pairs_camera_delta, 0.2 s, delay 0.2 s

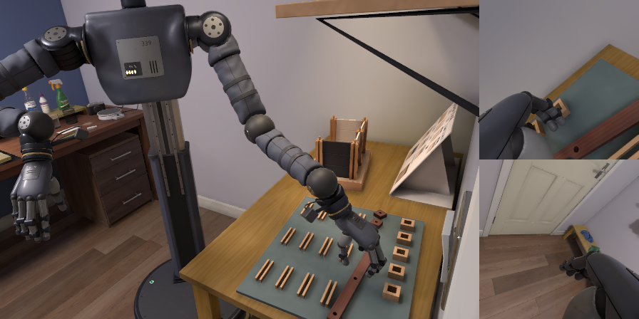R -430 140 771, 9 90 42, 12 41 -90, 96, tips 15 -12 123, 21 106 124, 4 106 125, -13 107 122, -28 104 102. L 288 258 813, 9 90 42, -79 -19 58, 43, tips 15 -17 124, 24 -76 125, 6 -76 125, -10 -41 65, -22 -39 59. Base. Camera 664, -9 -90 -42

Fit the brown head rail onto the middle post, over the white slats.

R: position x=+0 y=+0 z=+0 | L: position x=-1 y=+20 z=+14 rotation rx=-0.9 ry=-0.1 rz=-0.8 grip=-10 thumb thumb_x=+0 thumb_y=-5 thumb_z=+0 index index_x=+0 index_y=+5 index_z=+0 middle middle_x=+0 middle_y=+5 middle_z=+0 ring ring_x=+0 ring_y=+0 ring_z=-1 little little_x=+0 little_y=+0 little_z=+0
